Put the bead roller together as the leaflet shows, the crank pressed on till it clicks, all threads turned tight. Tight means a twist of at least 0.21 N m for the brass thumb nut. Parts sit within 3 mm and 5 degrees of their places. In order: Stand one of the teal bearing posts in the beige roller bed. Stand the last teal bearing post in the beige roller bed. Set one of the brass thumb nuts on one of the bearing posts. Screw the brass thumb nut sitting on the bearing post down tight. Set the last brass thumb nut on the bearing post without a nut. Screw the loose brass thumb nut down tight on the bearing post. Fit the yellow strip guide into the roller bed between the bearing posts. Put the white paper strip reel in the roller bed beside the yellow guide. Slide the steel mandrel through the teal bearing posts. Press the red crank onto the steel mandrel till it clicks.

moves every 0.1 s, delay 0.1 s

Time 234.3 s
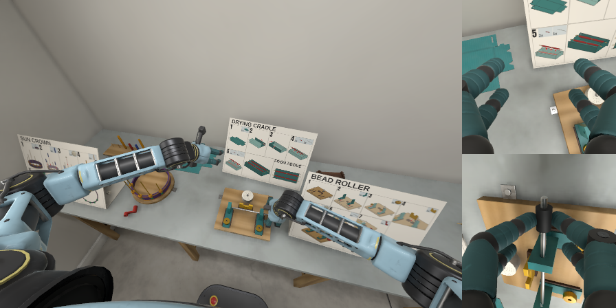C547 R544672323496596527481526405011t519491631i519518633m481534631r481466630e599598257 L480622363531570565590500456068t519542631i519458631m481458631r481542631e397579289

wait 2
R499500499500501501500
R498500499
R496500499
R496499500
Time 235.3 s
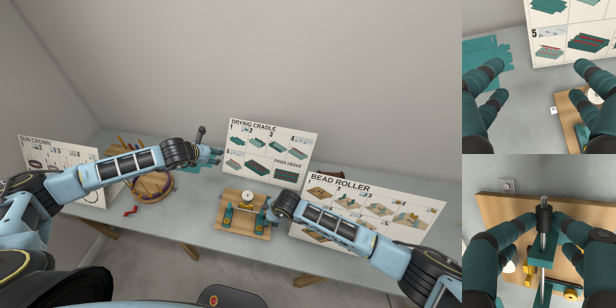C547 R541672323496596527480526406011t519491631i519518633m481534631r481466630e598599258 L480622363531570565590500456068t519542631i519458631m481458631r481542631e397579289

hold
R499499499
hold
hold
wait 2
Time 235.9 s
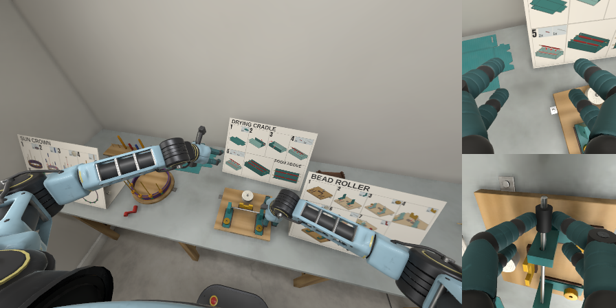C547 R541672324496596527480526406011t519491631i519518633m481534631r481466630e597599258 L480622363532570565590500456068t519542631i519458631m481458631r481542631e397579289

hold
R494500500
R488500501
R483500502
R482499503
R485499502
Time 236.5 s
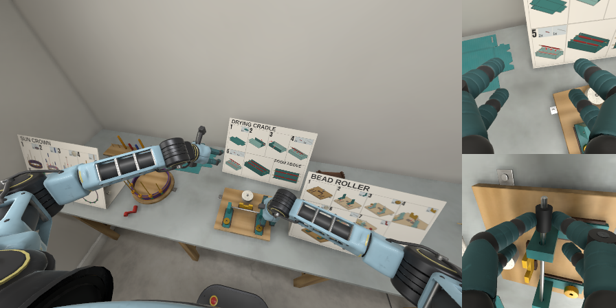C547 R537672324496596527480526405010t519491631i519518633m481534631r481466630e594600260 L480622363531570565590500456068t519542631i519458631m481458631r481542631e397579289

R489499501
hold
hold
hold
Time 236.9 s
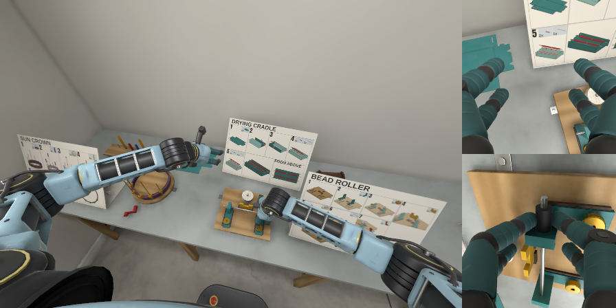C547 R534672325496596527480526405011t519491631i519518633m481534631r481466630e592600261 L480622363531570565590500456068t519542631i519458631m481458631r481542631e397579289

hold
Le504513496
Le507526490
Le512538484
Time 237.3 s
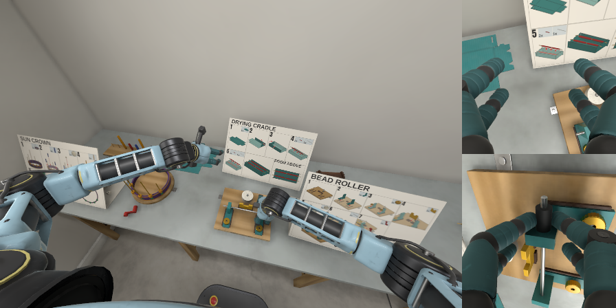C547 R534672325496596527480526406011t519491631i519518633m481534631r481466630e592600261 L481622363532570564590500456068t519542631i519458631m481458631r481542631e398582288

Le517543481
R500500499 Le522547478
L499500499e528549476
Le535550474
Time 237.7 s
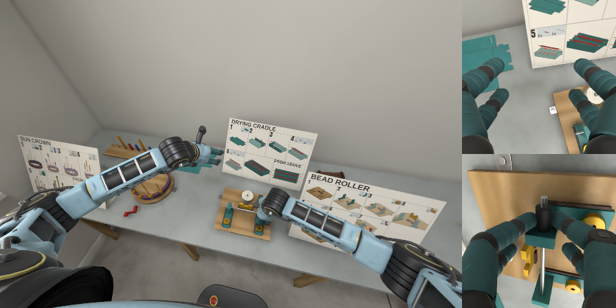C547 R534672325496596527480526406010t519491631i519518633m481534631r481466630e592601261 L481622363532570564590500455068t519542631i519458631m481458631r481542631e404596281

Le543549473
Le550546472
L499501498e545535477
Le530521485
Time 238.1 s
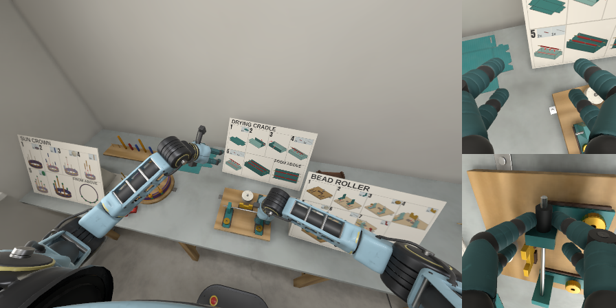C547 R534672325496596527480526406010t519491631i519518633m481534631r481466630e592600261 L481622363532570564589499455068t519542631i519458631m481458631r481542631e417611273

hold
hold
hold
hold
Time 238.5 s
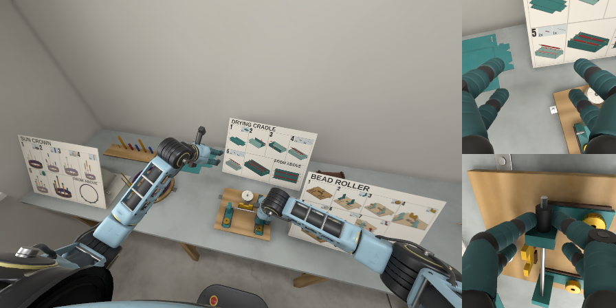C547 R534672325496596527480526406010t519491631i519518633m481534631r481466630e592601261 L480622363532570564590500456068t519542631i519458631m481458631r481542631e421613271

Rt500498500i500490497 L493503492m500501500r500499500
Rt500499500i500497499 L484509485501501500500t500496500i500506500m500507500r500493500
Ri500501500m500501500r500499500 L473515475t500500499i500500499m500501500r500499500
R499499499t500499499i500505500m500504500r500496500 L466520468t500495500i500507500m500507500r500493500e469496458
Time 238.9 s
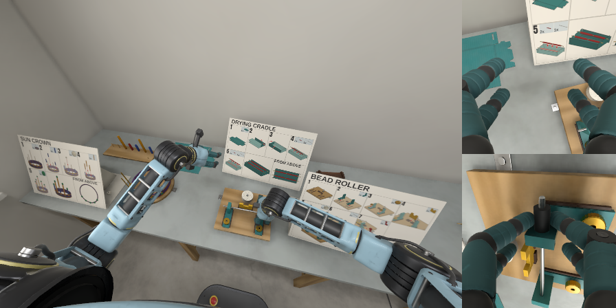C547 R534672325496596527480526405013t519489632i519518633m481534631r481466630e592601261 L476624359532569565590500455063t519540631i519460631m481461631r481539631e416613265

R499498499t500497500i500506500m500506500r500494500 L460522463500501500500t500501500i500499500m500498500r500502500e466492449
R500496499t500477499i500520498m500514500r500486500 L458524459i500499500e466487444
R501488499t500478500i500515498m500509500r500491500 L456525458501500500500t500502500e468482440
R503479498499501500500i500510498m500503500r500496500 L455526458501498500500
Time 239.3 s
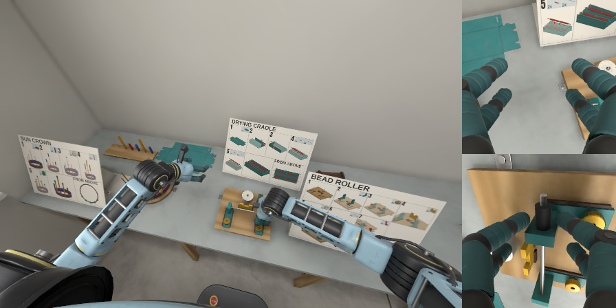C547 R534671325496596527480526406043t519473631i519532632m481544631r481456631e593600262 L463632347533569565589500455064t519541631i519460631m481460631r481540631e405610248

R510471494498505502500t500494500i500502499m500496500r500504500 L454527459501497500500
R519467488495510504500i500499499m500492500r500508500 L453527460501495500500
R527470483493514507500m500490500r500510501 L452527462500493500500
R532476480492517509500i500499500m500492500 L450527464501492501500
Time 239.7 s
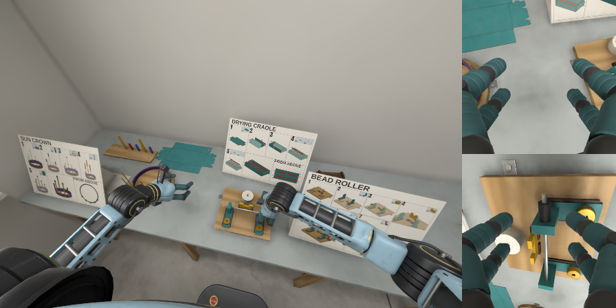C547 R537663323495597525473523406051t519467631i519534631m481540631r481460631e597598261 L450640336531568567591499458065t519541631i519460631m481459631r481540631e400603233

R534482479492519511500r500505500 L448528467501490501500e502477453
R534486479492520511500 L446528470501489501500e514486456
R532488479493520511500 L444528474501487500500e524495459
R531489480494520512500 L443529477500485500500e525499467
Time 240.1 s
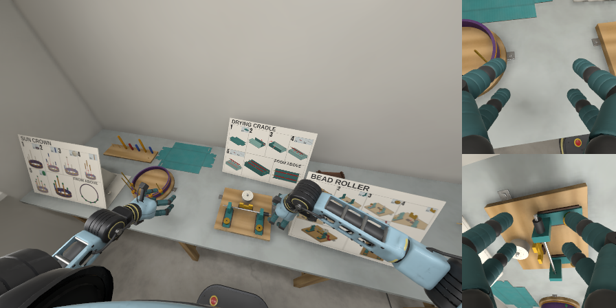C547 R549656316487598518450509414050t519467631i519533631m481534631r481467631e608594251 L431649325523567570595500469065t519541631i519459631m481459631r481540631e401595214

R531490480494519512500 L442529480500483500500e520499476
R532490480495519512500 L442529483501482501500
R532491479496519513500 L441529486501481501500
R533490478496520513500 L441529489501480501500
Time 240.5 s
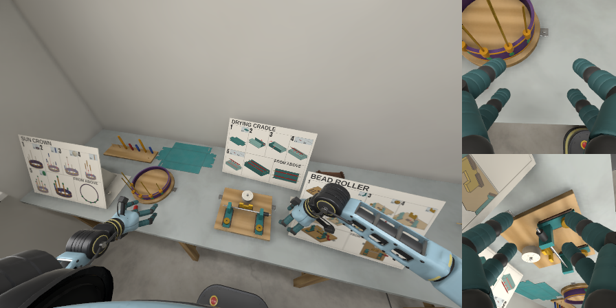C547 R559653310477596516432497427050t519467631i519533631m481534631r481467631e617589241 L412659320510566574599500487065t519541631i519459631m481459631r481541631e406594208

R534489477497519513500 L442530493501478501500
R535489477498518512500 L444531497500477500500
R532490479499515510500 L452530507500477500500
R527492483499512508500 L462528516500478500500
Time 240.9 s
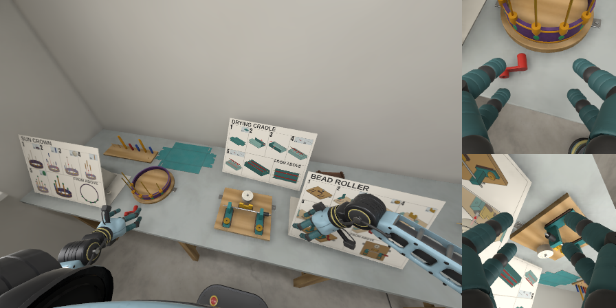C547 R569650303468593520420485442050t519467631i519533631m481534631r481467631e624579228 L393668319492566575599500510065t519541631i519459631m481459631r481541631e412601210

R518494489 L475524523500481500500
R509497494499504503500 L485519524500484501500
L494512518
L498506511500494500500
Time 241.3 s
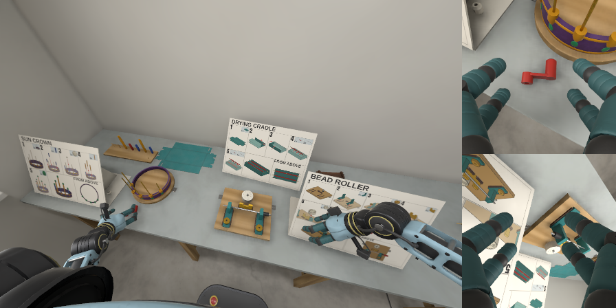C547 R574648300465591521417481448050t519467631i519533631m481534631r481467631e626574224 L386675326479565572596500528065t519541631i519459631m481459631r481541631e422612219

hold
hold
hold
L500500499
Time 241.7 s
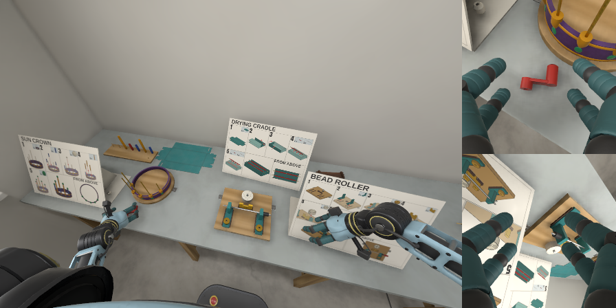C547 R574648300465591521417480448050t519467631i519533631m481534631r481467631e626574224 L386676327477566572595500530065t519541631i519459631m481459631r481541631e424613221

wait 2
L501500499
hold
R499500499
hold
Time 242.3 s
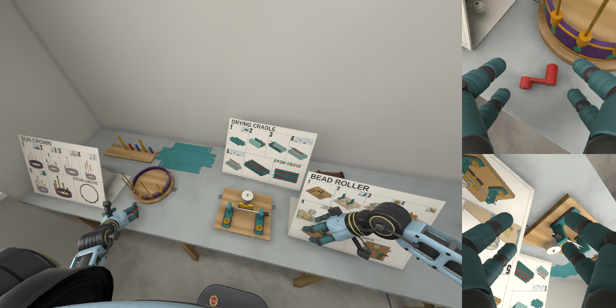C547 R573649300465591521417480448050t519467631i519533631m481534631r481467631e626574224 L386676327477566572595500530065t519541631i519459631m481459631r481541631e424613220

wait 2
L497506505
L495511510500501500500
L494515514
L495516513
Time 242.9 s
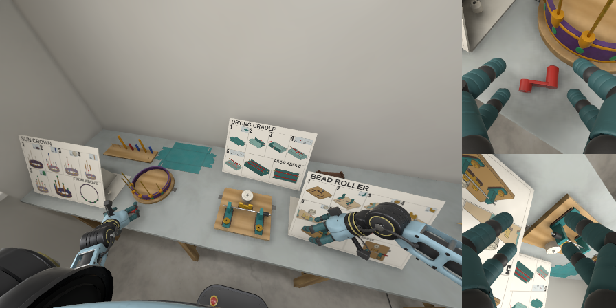C547 R573649300465591521417480448050t519467631i519533631m481534631r481467631e626574224 L385678330478566572595500530065t519541631i519459631m481459631r481541631e422614224

L496514510
L497512507
L499509505
L499506503
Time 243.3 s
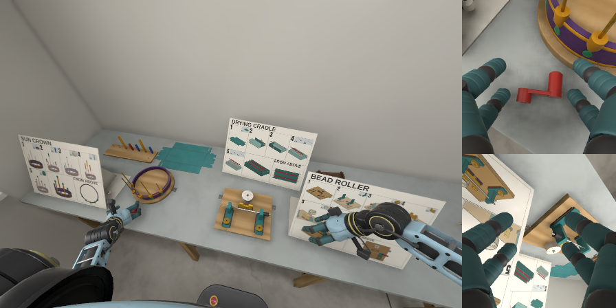C547 R573649300465591521417480448050t519467631i519533631m481534631r481467631e626574224 L384683333478566572596500530065t519541631i519459631m481459631r481541631e421615228

hold
L499501500
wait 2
Lm500508500r500492500
Lm500512501r500488501
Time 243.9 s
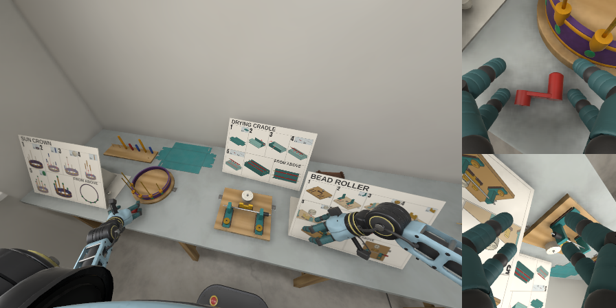C547 R573649300465591521417480448050t519467631i519533631m481534631r481467631e626574224 L384684333478566572596500530065t519541631i519459631m481459631r481541631e421615229

Lm500509502r500491502
Lm500508502r500492502
L500500499m500508502r500492502
Lm500509501r500491501
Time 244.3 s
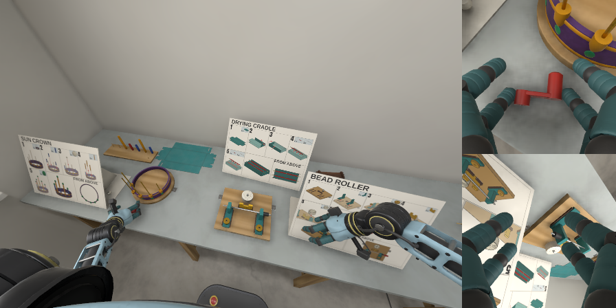C547 R573649300465591521417480448050t519467631i519533631m481534631r481467631e626574224 L384684333478566572596500530065t519541631i519459631m481466634r481533634e421615229

Lm500510500r500490500
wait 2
L501490494
L504478488500501500500
L507461486500504500500
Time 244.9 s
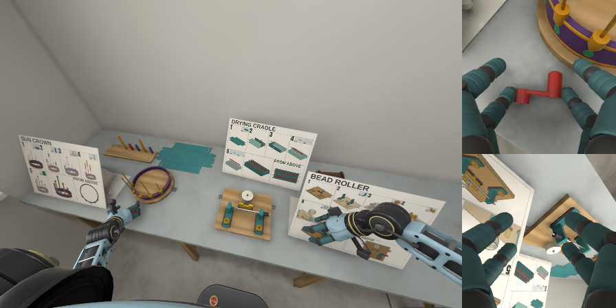C547 R574649300465591521417480448050t519467631i519533631m481534631r481467631e626574224 L385681332478566572596500529065t519541631i519459631m481467634r481533635e422615226

L512450487500508500500
L523448493501513500500
L537454498501516500500
L552466502501518500500
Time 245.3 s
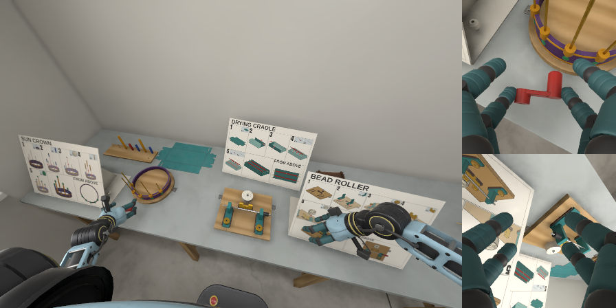C547 R573649300465591521417480448050t519467631i519533631m481534631r481467631e626574224 L391666329486566574598501519065t519541631i519459631m481467634r481533635e417609217

L562476502500519500500
L568485502500521499500
L570489501500522499500
L570493500500523499500
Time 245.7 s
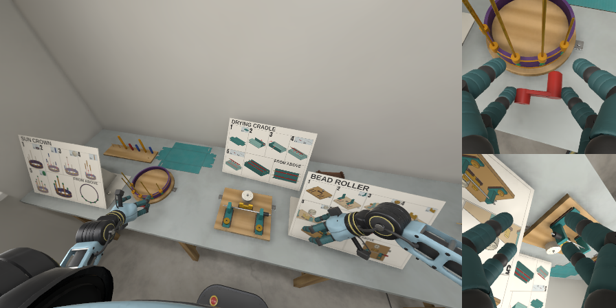C547 R573649300465591521417480448050t519467631i519533631m481534631r481467631e626574224 L412659330502566575600501497065t519541631i519459631m481467634r481533635e415606214

L570494500500524499500
L570496500500524499500
L571496500500525499500
L571497500500526499500e486503521
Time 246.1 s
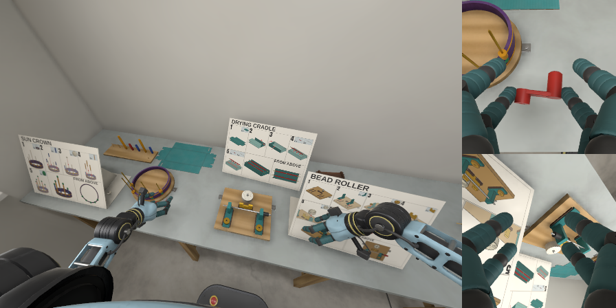C547 R573649300465591521417480448050t519467631i519533631m481534631r481467631e626574224 L435658331521566572596501472065t519541631i519459631m481467634r481533635e412606217

L570497500500526499500
L569498500500526499500
L569499500500526499500
L568499500500526499500
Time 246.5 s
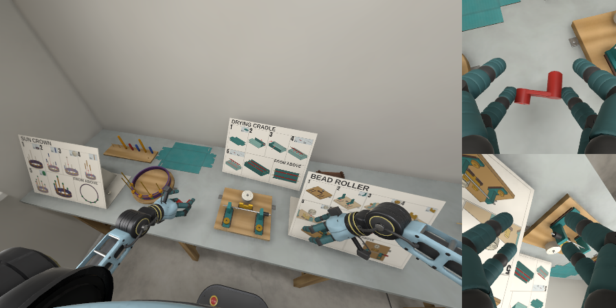C547 R573648300465591521417480448050t519467631i519533631m481534631r481467631e626574224 L455657331538566565586501450065t519541631i519459631m481467634r481533635e409607223

L568499500500527499500
L568499499500527500500e501511545
L568500499500526500500e508513546
L569500498500526500500e515513547
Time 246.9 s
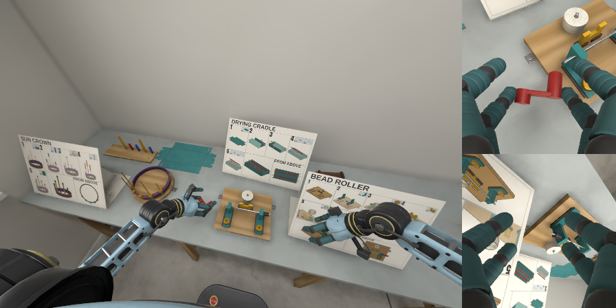C547 R573648300465591521417480448050t519467631i519533631m481534631r481467631e626574224 L480657331556566550566501425065t519541631i519459631m481467634r481533635e409612239

L570500498500526499500e520513548
L570499498500526499500e526512549
L570500498500525499500e532511548
L571501497500525500500e538509546
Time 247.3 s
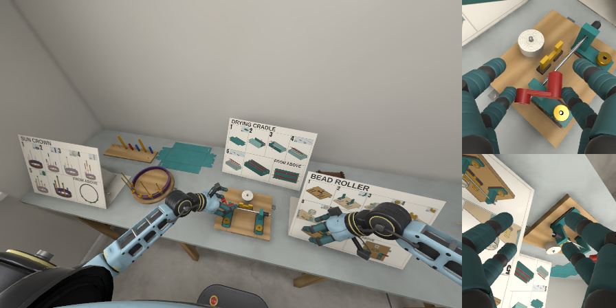C547 R573648300465591521417480448050t519467631i519533631m481534631r481467631e626574224 L500658330567566535546500411065t519541631i519459631m481467634r481533635e414615250

L571501496500524500500e543506544
L571502494500523500500e547504541
L570503492500522500500e550501538
L568507487500521500500e551498533
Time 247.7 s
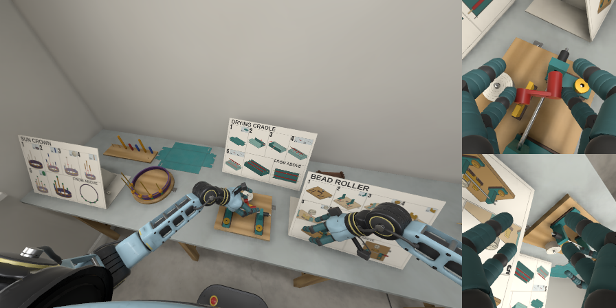C547 R573648300465591521417480448050t519467631i519533631m481534631r481467631e626574224 L526659329574566514519500402065t519541631i519459631m481467634r481533635e431618267

L565510483500519500500e551496527
L556515476500517500500e545496517
L545519471500515500500
L529522472500512500500
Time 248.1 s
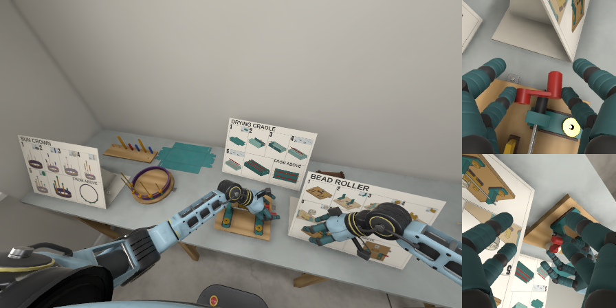C547 R573648300465591521417480448050t519467631i519533631m481534631r481467631e625574223 L543663323576566501501500400065t519541631i519459631m481467634r481533635e442617273

L515522478500509500500
L505517487
hold
hold
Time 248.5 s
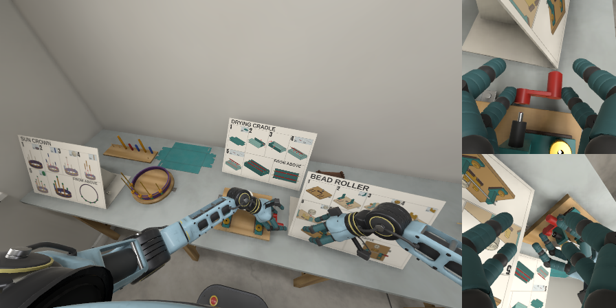C547 R573648300465591521417480448050t519467631i519533631m481534631r481467631e625574224 L549669317575565493491500400065t519541631i519459631m481467634r481533635e449617274

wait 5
L498499500
hold
hold
hold
Lt500510500i500491500
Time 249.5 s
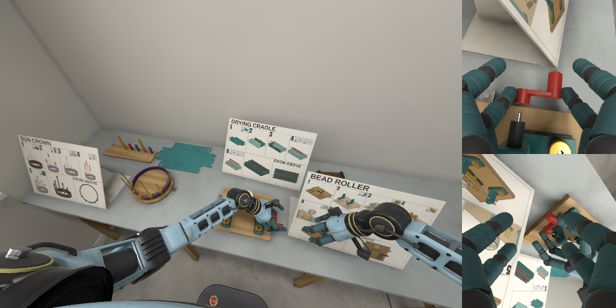C547 R573648300465591521417480448050t519467631i519533631m481534631r481467631e625574224 L549670317575566493491500400065t519541631i519459631m481467634r481533635e449617274

Lt500512501i500494501
Lt500516499i500489499
Lt500515499i500491500
Lt500514498i500491499
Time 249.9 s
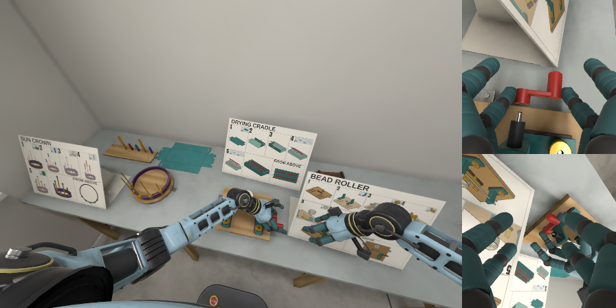C547 R573648300465591521417480448050t519467631i519533631m481534631r481467631e625574224 L549670317575566493491500400091t519557631i519450631m481467634r481533635e449617274

Lt500512498i500493500
Lt500511497i500494500
Lt500510497i500494500
hold
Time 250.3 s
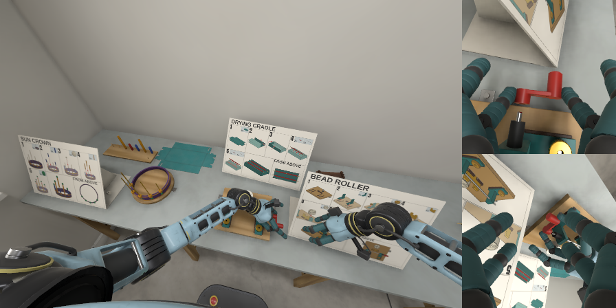C547 R573648300465591521417480448050t519467631i519533631m481534631r481467631e625574224 L549670317575566493491500400111t519572628i519442631m481467634r481533635e449617274

hold
Rt500501500
Rt500507502i500496502m500496502r500504502
Rt500528503i500489506m500490506r500510507
Rt500547498i500484508m500482508r500518508
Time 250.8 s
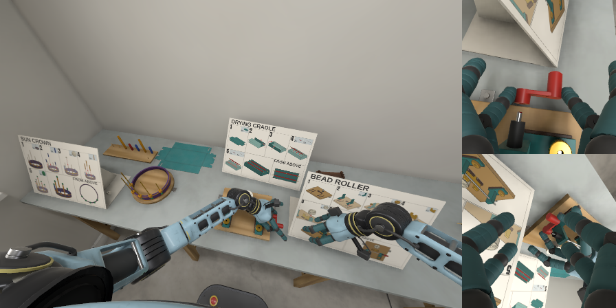C547 R573648300465591521417480448040t519474633i519531633m481531633r481469633e625574224 L549670317575566493491500400111t519576627i519439631m481467634r481533635e449617274

Rt500559486i500480506m500482507r500518507
Rt500545483m500484503r500516503
Rt500528485i500490501
Rt500518488i500491500m500496500r500504500
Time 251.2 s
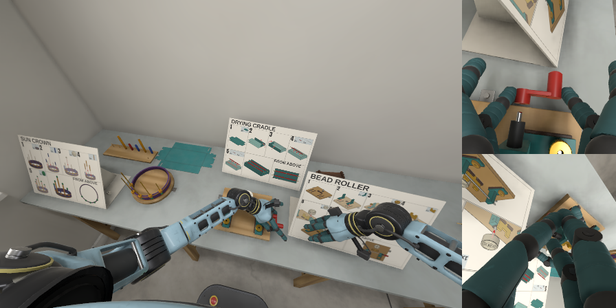C547 R573648300465591521417480448000t519519629i519529641m481513640r481487640e625574224 L549670317575566493491500400111t519576627i519439631m481467634r481533635e449617274

Rt498509493i500485498m500499498r500501498
Rt492500497i500481490m500498491r500503491
Rt486487501i500483476m500500477r500501477
Rt486484502i500486470m500499469r500498469
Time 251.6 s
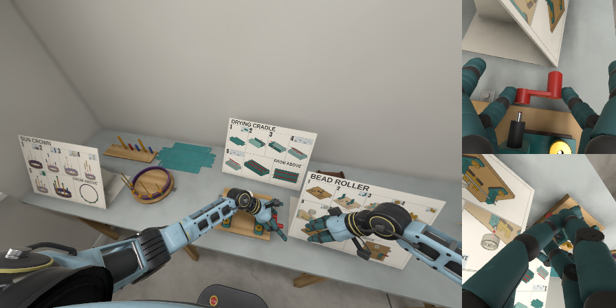C547 R573648300465591521417480448000t515517629i519527639m481510636r481490636e625574224 L549670317575566493491500400111t519576627i519439631m481467634r481533635e449617274

Rt491485502i500489471m500503473r500496473
Rt497492501i500497481
Rt497494500i500501493m500500492r500499492
Ri500502497m500502497r500499497
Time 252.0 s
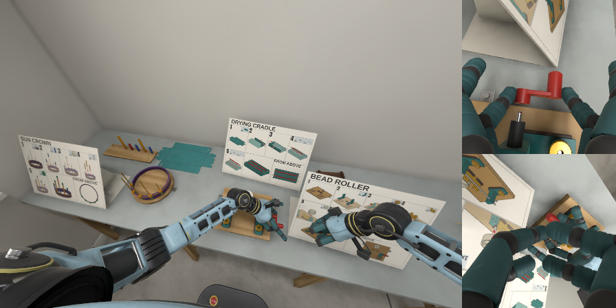C547 R573648300465591521417480448000t504502631i519514609m481511607r481488607e625574224 L549670317575566493491500400111t519576627i519439631m481467634r481533635e449617274

R499500500501499500500t498498501i500499497 L498499499
R498501500504498500500t499500501 L497498499
R495502501508497500500 L495498500
R492504502510496499500 L494497500
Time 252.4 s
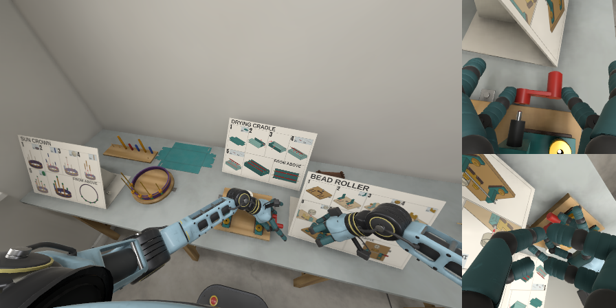C547 R573649300465591524418482446000t502499632i519514606m481512606r481488606e625574223 L549669317575566493491500400111t519576627i519439631m481467634r481533635e449617274

R488507503511496499500i500499499 L494497500500500499500
R485509505512496499500t500501500 L494498500
R482511507512496500500 L494499501
R480513509512495500500 L494500501
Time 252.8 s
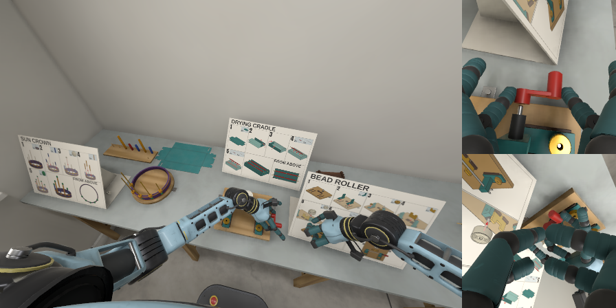C547 R569652302464587533420490441000t501500632i519513606m481513606r481488606e625576223 L547669317576565493491500400111t519576627i519439631m481467634r481533635e447617274

R479514510512495500500 L495500500501500500500
R478515510512495499500 L495500499505500499500
R477515509512496499500 L495501497510500498500
R478515509512496499500 L495502496515500497500
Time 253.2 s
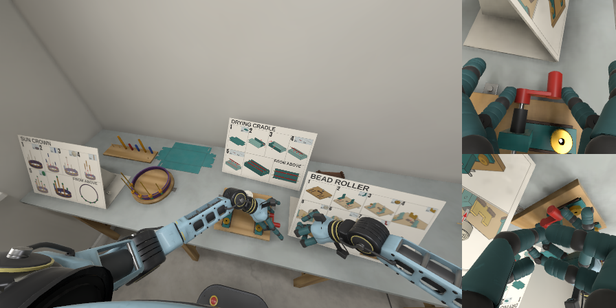C547 R562657306462582542424498435000t502501632i519513606m481513606r481488606e622582224 L546669317576565496491504400111t519576627i519439631m481467634r481533635e445617272

R479514508512496500500 L495503496518500496500
R482512508512496500500 L495503495520500495500
R484511506512496500500e492514501 L497503495520501495500
R488508505512496499500 L497502496517501496500e488502491
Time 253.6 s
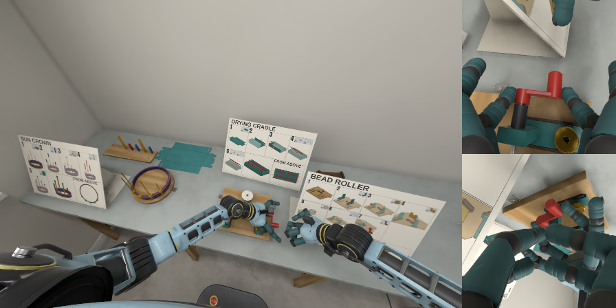C547 R556661309460576551427507432000t502501632i519513606m481513606r481488606e619589224 L545670316579561509492525404111t519576627i519439631m481467634r481533635e441619268

R491506503511496499500 L498502497514500497500e490500496
R494503501508497499500 L498501498
R497501500505498500500
hold
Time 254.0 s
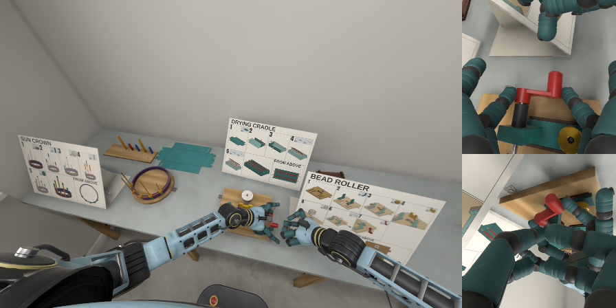C547 R554662310459571557429514431000t502501632i519513606m481513606r481488606e618591223 L544671316580557516492537407111t519576627i519439631m481467635r481533635e438619267

hold
hold
hold
R496503502
R494506506
